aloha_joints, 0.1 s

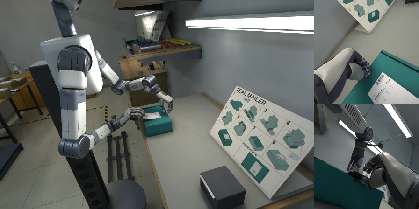R joints -16 16 -64 93 59 81 -66, 316 -35 1015, 95 -9 -31, 30 -6 95, 15, tips 14 32 124, 21 62 125, 4 62 125, -13 62 121, -27 64 109. L joints 24 12 -51 103 18 -74 29, 463 -57 1003, -9 -10 -99, -87 49 3, 0, tips 14 -42 123, 21 -49 125, 4 -46 123, -12 -51 121, -27 -53 110. Torso joints 914. Base. Camera 223 -959 1540, 18 87 -45, 96 -26 -11
[0.423, 0.202, -0.890, 1.800, 0.306, -1.292, 0.505, 0.00, 0.014, -0.042, 0.123, 0.021, -0.049, 0.125, 0.004, -0.046, 0.123, -0.012, -0.051, 0.121, -0.027, -0.053, 0.110, -0.285, 0.277, -1.109, 1.627, 1.023, 1.415, -1.148, 0.15, 0.014, 0.032, 0.124, 0.021, 0.062, 0.125, 0.004, 0.062, 0.125, -0.013, 0.062, 0.121, -0.027, 0.064, 0.109, 0.914, 0.000, 0.000, 0.000]

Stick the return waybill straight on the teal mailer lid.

[0.419, 0.204, -0.891, 1.782, 0.307, -1.281, 0.501, 0.00, 0.017, -0.061, 0.115, 0.020, -0.039, 0.120, 0.004, -0.045, 0.123, -0.012, -0.052, 0.121, -0.027, -0.053, 0.110, -0.280, 0.276, -1.106, 1.624, 1.027, 1.410, -1.147, 0.16, 0.014, 0.031, 0.124, 0.021, 0.062, 0.125, 0.004, 0.062, 0.125, -0.013, 0.062, 0.121, -0.028, 0.064, 0.109, 0.914, 0.000, 0.000, 0.000]
